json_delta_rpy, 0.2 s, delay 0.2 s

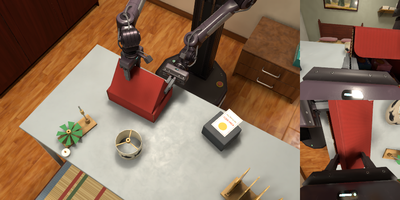R 537 -62 166, 3 0 -100, 100 4 3, 68. L 516 89 118, 100 3 -6, 3 -100 -1, 2. Base. Camera 1103 429 1205, -41 -29 -87, -55 83 -2

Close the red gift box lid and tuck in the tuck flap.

{"right": {"position": {"x": 0.4, "y": 0.0, "z": -0.2}}, "left": {"grip": 0.00}}
